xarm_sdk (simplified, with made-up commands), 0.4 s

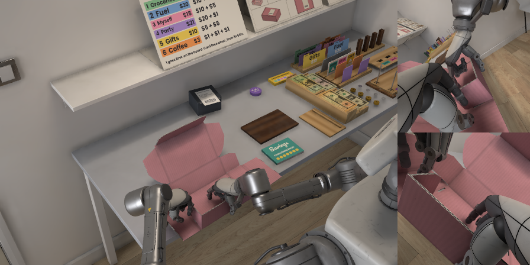R 603 7 10, 9 2 -100, 98 20 10, 54, tips 11 6 134, 16 105 134, 7 47 80, -11 44 71. L 611 158 56, 2 -21 -98, -11 97 -22, 7, tips 16 -34 134, 17 -68 136, 7 -47 80, -11 -44 71. Base. Camera -199 664 1198, 63 -45 -63, -60 -80 -3
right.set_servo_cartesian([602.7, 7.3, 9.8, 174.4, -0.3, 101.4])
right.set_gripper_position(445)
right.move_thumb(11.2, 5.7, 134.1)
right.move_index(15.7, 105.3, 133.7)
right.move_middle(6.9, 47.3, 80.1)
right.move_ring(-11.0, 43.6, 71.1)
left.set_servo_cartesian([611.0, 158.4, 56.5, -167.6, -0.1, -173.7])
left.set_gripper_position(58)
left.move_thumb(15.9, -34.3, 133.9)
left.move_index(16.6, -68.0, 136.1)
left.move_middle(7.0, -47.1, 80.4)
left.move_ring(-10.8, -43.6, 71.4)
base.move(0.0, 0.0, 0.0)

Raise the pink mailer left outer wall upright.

right.set_servo_cartesian([595.9, 6.2, -11.0, 179.7, 0.2, 102.1])
right.set_gripper_position(326)
right.move_thumb(12.2, 11.0, 134.2)
right.move_index(21.0, 65.0, 132.6)
right.move_middle(6.9, 47.3, 80.2)
right.move_ring(-11.0, 43.7, 71.1)
left.set_servo_cartesian([632.7, 189.4, 112.1, -164.2, -0.1, -177.5])
left.set_gripper_position(98)
left.move_thumb(15.9, -30.3, 133.9)
left.move_index(16.6, -69.9, 135.0)
left.move_middle(6.4, -47.0, 80.3)
left.move_ring(-10.8, -43.4, 71.2)
base.move(0.2, 0.0, 0.0)
